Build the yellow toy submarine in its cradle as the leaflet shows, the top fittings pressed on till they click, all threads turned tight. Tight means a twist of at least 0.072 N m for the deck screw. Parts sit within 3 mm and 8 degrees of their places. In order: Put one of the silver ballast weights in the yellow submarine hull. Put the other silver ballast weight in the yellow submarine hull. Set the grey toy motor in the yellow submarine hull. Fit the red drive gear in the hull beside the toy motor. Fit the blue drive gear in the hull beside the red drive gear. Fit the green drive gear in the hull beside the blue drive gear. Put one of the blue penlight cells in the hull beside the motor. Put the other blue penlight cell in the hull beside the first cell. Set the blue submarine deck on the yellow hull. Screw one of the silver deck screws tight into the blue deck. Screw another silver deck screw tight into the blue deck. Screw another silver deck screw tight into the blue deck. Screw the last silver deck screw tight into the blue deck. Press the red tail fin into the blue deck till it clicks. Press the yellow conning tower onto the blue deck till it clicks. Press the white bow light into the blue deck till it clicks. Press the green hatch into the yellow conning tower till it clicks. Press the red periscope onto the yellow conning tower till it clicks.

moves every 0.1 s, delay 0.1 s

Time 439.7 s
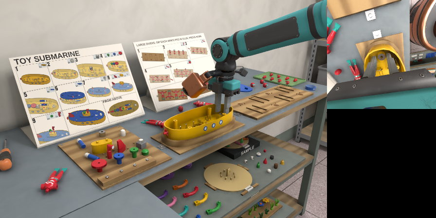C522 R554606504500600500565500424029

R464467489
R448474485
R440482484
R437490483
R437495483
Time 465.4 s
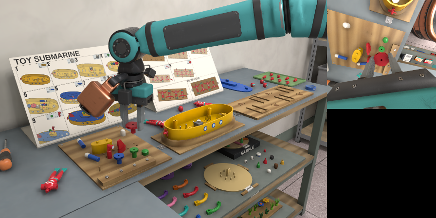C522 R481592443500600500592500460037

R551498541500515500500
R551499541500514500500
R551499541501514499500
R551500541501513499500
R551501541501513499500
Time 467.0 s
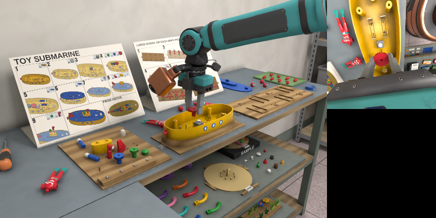C522 R526596480500600500570500429037

hold
hold
R500499499
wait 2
R500503499
R501507499
R501510499
R501509499
R500507499
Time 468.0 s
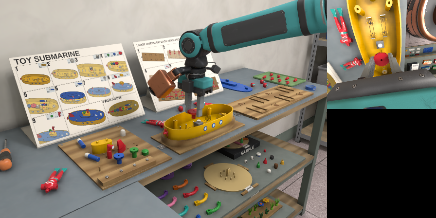C522 R526598480500600499570500429037

R500506499
R501505500
R501504500
hold
R500501499
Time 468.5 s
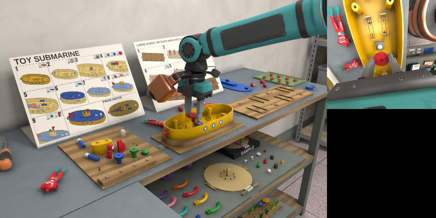C522 R526602480500600500570500429037

hold
hold
hold
R501504499
R501510499
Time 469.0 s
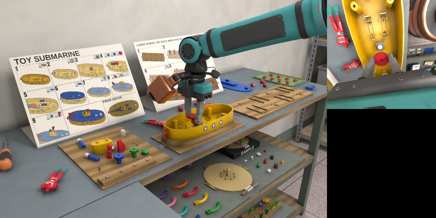C522 R525602480500600500570500429037

R501514500
R500513500
R500510500
R501507499
hold
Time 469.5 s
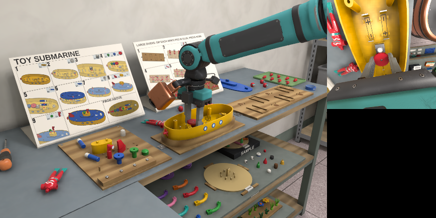C522 R525608480500600500570500429037

hold
hold
R500499499500500500510
R500499499500500500509
hold
hold
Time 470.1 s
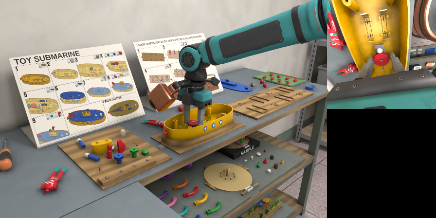C522 R525608480500600500570500429046

hold
R501496500
R501492500
R501486500
R499481498501501500500
R493477493501503500500
R484475486500506500500
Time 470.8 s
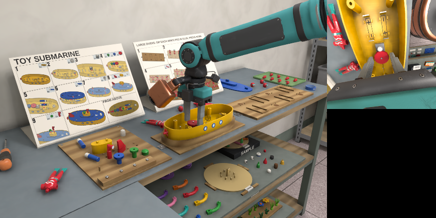C522 R525605480500600500570500429046

R471479475500511500500
R460485466500516500500
R453491460500520500500
R451495459500523500500
R451497458500524500500
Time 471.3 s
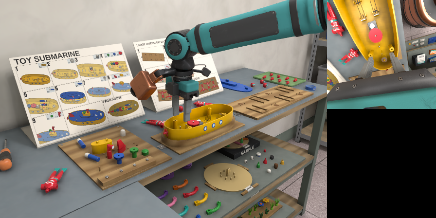C522 R512597469500600500556500417046

R451498458500525501500
R451500458500525501500
R452500459499524501500
R452503459499523501500
R452503460500522501500
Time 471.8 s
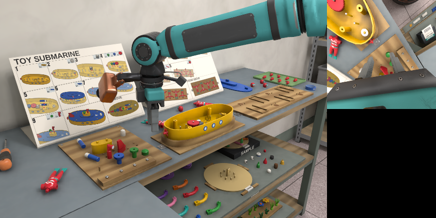C522 R490597450501600500520500402046

R456506463500519501500
R461506467500515501500
R472507476499510501500
R482507484
R491506492
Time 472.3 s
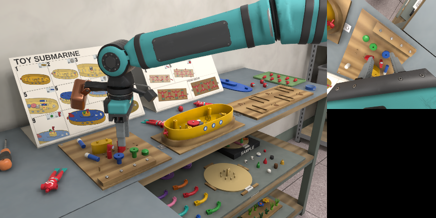C522 R472599434500600500493500400046

R496504497500500500500
hold
R501500500
hold
hold
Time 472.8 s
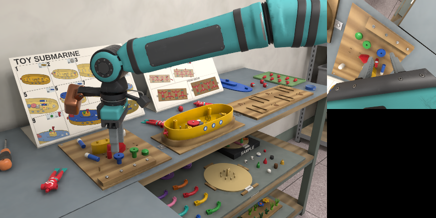C522 R469602432500600500491500400046

hold
hold
R502499501
hold
hold
R501498501
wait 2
R501506500500500500492
R501513500
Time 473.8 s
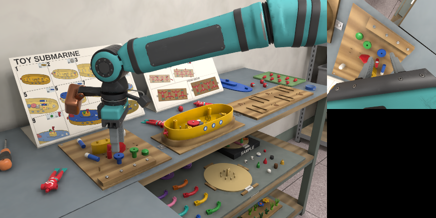C522 R469602432500600500492500400046

R501519500
R501520500
R502517500
R502512500
R501507500
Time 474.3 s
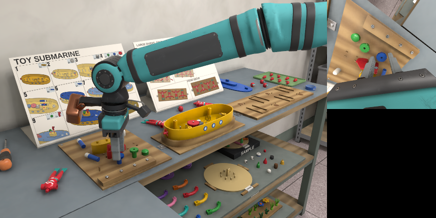C522 R469610432500600500492500400038

R501504500
hold
hold
hold
R501498501500500500462
hold
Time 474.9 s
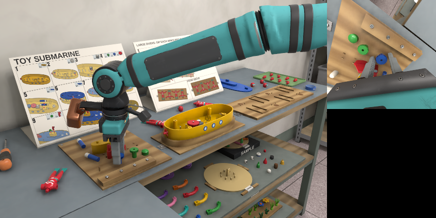C522 R469612432500600500492500400038

hold
R502499500
R501498500
R501494500
R501488500
R502478500
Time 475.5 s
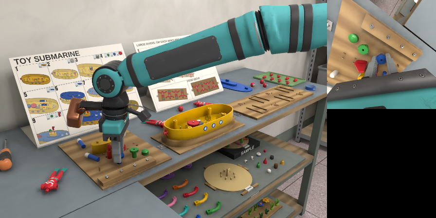C522 R469612432500600500492500400025

R503469502500499501500
R512465509500496501500
R523467518500491500500
R536474529500486500500
R544481536500481500500
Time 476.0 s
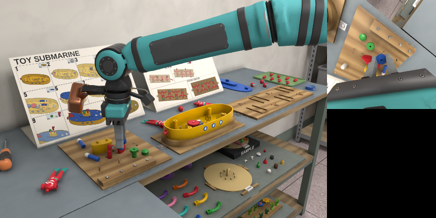C522 R472600435500600500496500400025

R549487540500478500500
R551490541500476500500
R551492541500475500500
R551494541500475500500
R551495541500476500500
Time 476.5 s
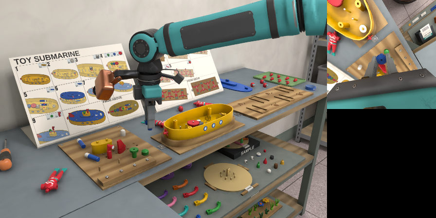C522 R493594452499600499529500404025

R550497540501477499500
R547500538501480499500
R542503533501483499500
R531505525500489500500
R521506516
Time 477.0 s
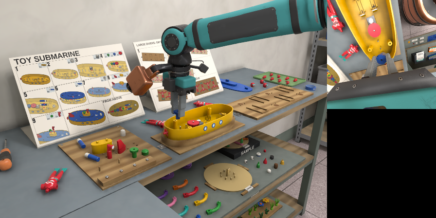C522 R514594470500600499560500420025

R511506508
R506505504
hold
hold
hold
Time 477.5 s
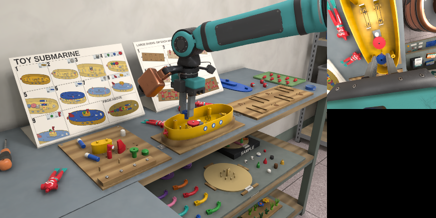C522 R519596475499600499563500423025

hold
hold
R500499498
hold
R500499498
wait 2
R500503499
R500506499500499500500
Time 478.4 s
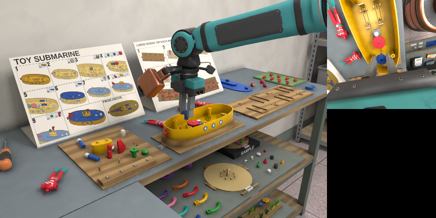C522 R519596474499600499563500423025

R500509500
R501509500
R501508500
R501506499
R501505499
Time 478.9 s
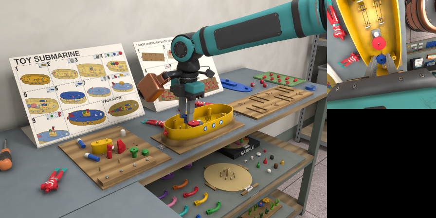C522 R519600475500600499564500423025

R501504499
hold
hold
hold
R500504500
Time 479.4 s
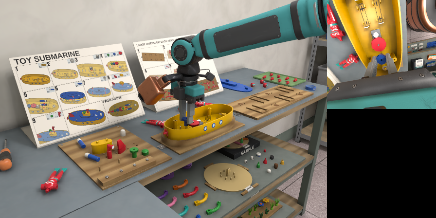C522 R519602474500600499564500423025

R500510500
R500514500
R501514499
R501510499
R501507499
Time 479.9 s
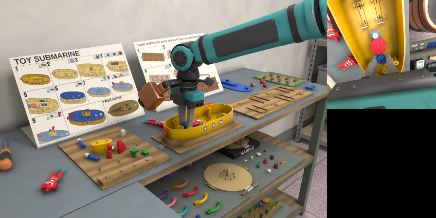C522 R519607474500600499564500423025

hold
hold
hold
R500500499500500500510
R500500500500500500509
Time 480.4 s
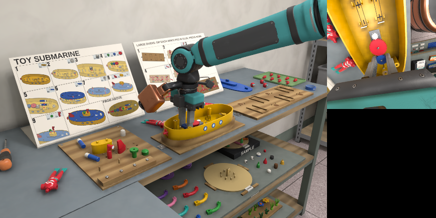C522 R519608474500600499564500423026

hold
hold
R501496499
R501491499
R501484499
R499476498
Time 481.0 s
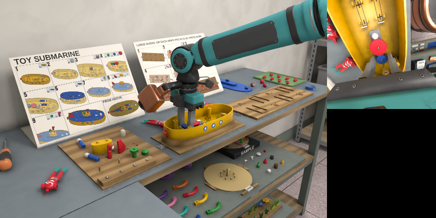C522 R519608474500600499564500423034

R492470493
R482465484
R470471474
R461482467
R456496462
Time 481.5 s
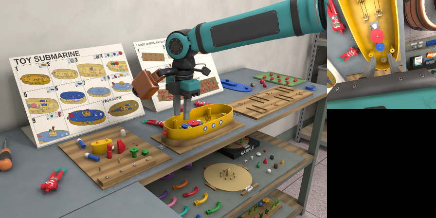C522 R513595470499600500564500423034

R454505461
R454511460500499500500
R454513461
R456513464
R461512468
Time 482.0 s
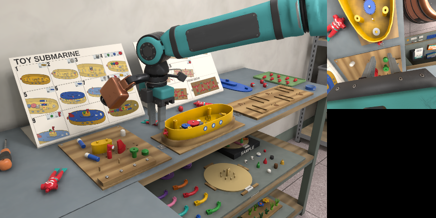C522 R493597453500600500565500424034

R470509474
R479505481
R487502488
R492500493
R496500496
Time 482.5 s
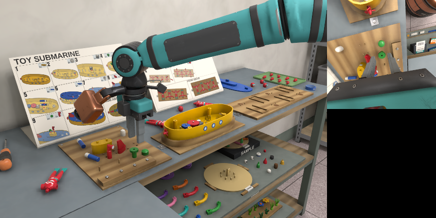C522 R480601441500600500565500424034

hold
hold
hold
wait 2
R502498501
hold
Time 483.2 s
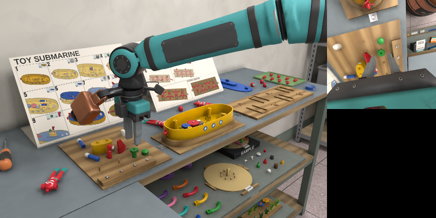C522 R479602440500600500565500424034

hold
hold
R501510501
R501520501
R501525500
R501521500
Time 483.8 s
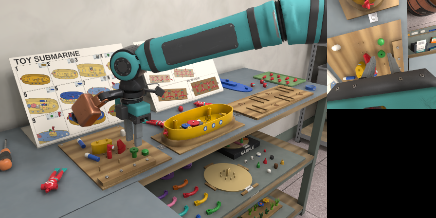C522 R479605441500600500565500424034

R501514500
R501509500
hold
hold
hold
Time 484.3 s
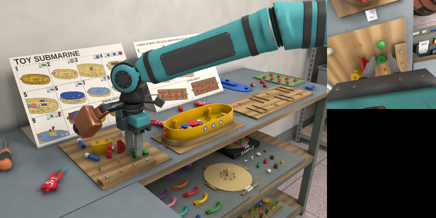C522 R479612441500600500565500424034

R501499500500500500466
hold
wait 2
R501498500
R501494500
R501488500
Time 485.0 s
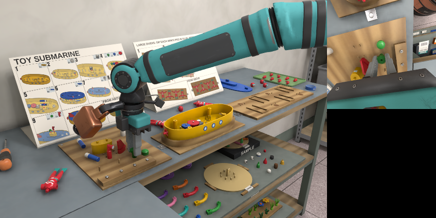C522 R479612441500600500565500424022

R502478500
R503470501
R510465507
R518466515500499500500
R530472525500498500500
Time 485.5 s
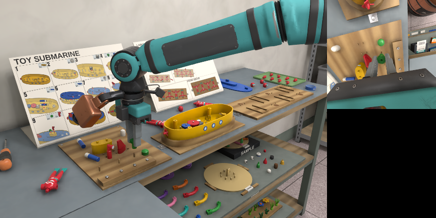C522 R480603441500600500565500424022

R539479531500497500500
R545485536500497500500
R546489537500497500500
R546492537501497500500
R545495536
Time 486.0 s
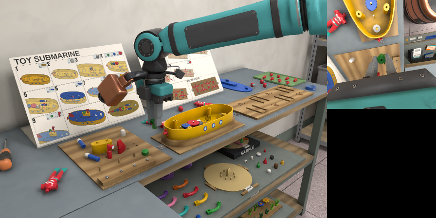C522 R496594455500600499568500426022

R541499532501498499500
R535502527
R524506519500499499500
R516506512500499500500
R508506506
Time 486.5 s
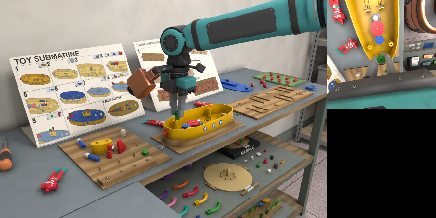C522 R512594469500600500570500428022

R504504503
hold
R501501500
R501500499
hold
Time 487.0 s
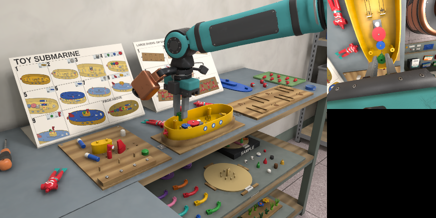C522 R514596471500600500570500429022

hold
hold
hold
R500499499
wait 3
R501502499
R501506499
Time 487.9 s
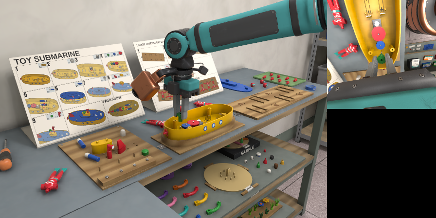C522 R514596471500600500570500429022

R501509499
R500509500
R500507500
R500506499
R501505499
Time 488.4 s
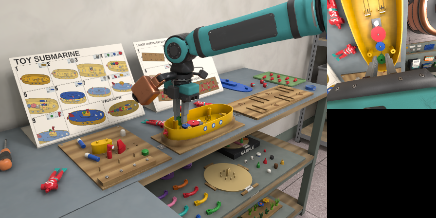C522 R514600470500600500570500429022

R501504499
hold
hold
hold
R501505500
